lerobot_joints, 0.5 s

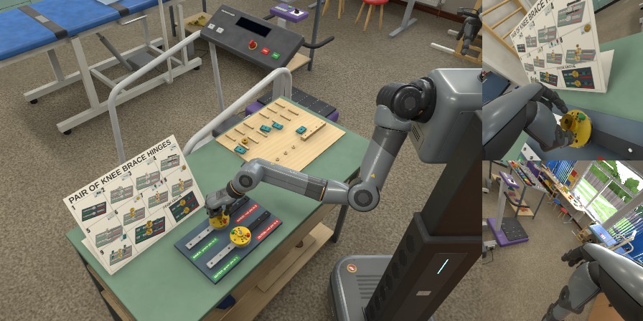R joints 86 79 -53 120 -102 99 -102, 472 -154 476, 0 -1 -100, 94 -34 0, 96, tips 17 -13 122, 29 106 123, 6 107 125, -18 107 121. L joints -30 12 63 95 14 -61 32, -1 748 88, 1 -1 -100, 8 -100 1, 19, tips 17 -21 123, 26 -71 125, 6 -44 74, -13 -40 66. Torso joints 770. Base. Camera -823 680 1142, 72 -1 -70, -1 -100 0
{"right_j1.pos": 86.1, "right_j2.pos": 78.9, "right_j3.pos": -52.8, "right_j4.pos": 120.3, "right_j5.pos": -102.5, "right_j6.pos": 99.2, "right_j7.pos": -102.3, "right_grip.pos": 100, "right_thumb_x.pos": 16.8, "right_thumb_y.pos": -12.7, "right_thumb_z.pos": 121.9, "right_index_x.pos": 29.1, "right_index_y.pos": 106.0, "right_index_z.pos": 123.5, "right_middle_x.pos": 5.6, "right_middle_y.pos": 107.0, "right_middle_z.pos": 124.6, "right_ring_x.pos": -18.0, "right_ring_y.pos": 106.8, "right_ring_z.pos": 121.1, "left_j1.pos": -30.0, "left_j2.pos": 12.4, "left_j3.pos": 63.5, "left_j4.pos": 94.6, "left_j5.pos": 13.9, "left_j6.pos": -61.2, "left_j7.pos": 32.0, "left_grip.pos": 20, "left_thumb_x.pos": 16.8, "left_thumb_y.pos": -21.4, "left_thumb_z.pos": 123.5, "left_index_x.pos": 25.7, "left_index_y.pos": -71.0, "left_index_z.pos": 124.9, "left_middle_x.pos": 5.6, "left_middle_y.pos": -43.8, "left_middle_z.pos": 74.1, "left_ring_x.pos": -13.1, "left_ring_y.pos": -39.9, "left_ring_z.pos": 66.1, "t1.pos": 770.3, "forward.pos": 0.0, "left.pos": 0.0, "turn_left.pos": 0.0}

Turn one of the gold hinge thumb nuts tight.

{"right_j1.pos": 86.0, "right_j2.pos": 78.9, "right_j3.pos": -52.8, "right_j4.pos": 120.4, "right_j5.pos": -102.4, "right_j6.pos": 99.2, "right_j7.pos": -102.3, "right_grip.pos": 100, "right_thumb_x.pos": 16.8, "right_thumb_y.pos": -12.7, "right_thumb_z.pos": 121.9, "right_index_x.pos": 29.1, "right_index_y.pos": 105.9, "right_index_z.pos": 123.5, "right_middle_x.pos": 5.6, "right_middle_y.pos": 107.0, "right_middle_z.pos": 124.6, "right_ring_x.pos": -18.0, "right_ring_y.pos": 106.8, "right_ring_z.pos": 121.1, "left_j1.pos": -6.0, "left_j2.pos": 21.5, "left_j3.pos": 70.7, "left_j4.pos": 74.3, "left_j5.pos": -24.9, "left_j6.pos": -92.2, "left_j7.pos": 87.8, "left_grip.pos": 21, "left_thumb_x.pos": 16.9, "left_thumb_y.pos": -21.5, "left_thumb_z.pos": 123.5, "left_index_x.pos": 25.6, "left_index_y.pos": -71.1, "left_index_z.pos": 124.9, "left_middle_x.pos": 5.6, "left_middle_y.pos": -43.8, "left_middle_z.pos": 74.3, "left_ring_x.pos": -13.3, "left_ring_y.pos": -39.9, "left_ring_z.pos": 66.1, "t1.pos": 770.3, "forward.pos": 0.0, "left.pos": 0.0, "turn_left.pos": 0.0}
